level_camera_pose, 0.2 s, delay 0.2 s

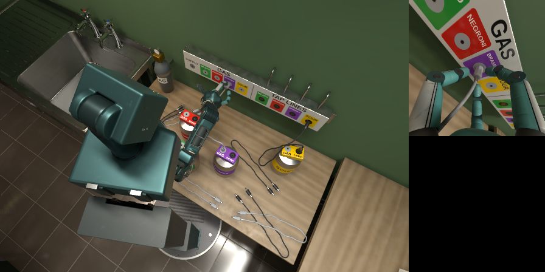R 78 1000 701, 57 28 77, 77 -50 -39, 36, tips 0 -26 152, 24 14 152, -23 13 152. Base. Camera 1293, -2 91 41, 100 2 0
R519750425557528577577450461036t500500500i500500500m500500500 B500500500

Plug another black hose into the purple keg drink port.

R515741418557528577577450461038t500499501i499499500m499501500
